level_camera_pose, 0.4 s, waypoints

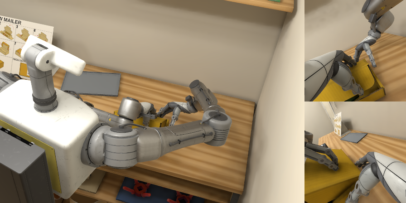R 117 1234 1239, -60 65 -46, -45 21 87, 104, tips 9 -10 133, 24 110 136, 6 113 136, -11 113 131. L 58 1179 1170, 22 98 3, -26 9 -96, 79, tips 11 -8 137, 25 -102 137, 6 -105 135, -11 -106 132. Base. Camera 2111, 4 67 74, 100 -6 0
R529808560440565454455521587104t500500500i500500500m500500500r500500500 L514795543522598503474509404079t500500500i500500500m500500500r500500500 B500500500

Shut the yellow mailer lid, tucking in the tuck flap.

R529809560t500500501i500503499r500499500 L515796544522598502476507403086t498505498i500498499m500500501r499500500
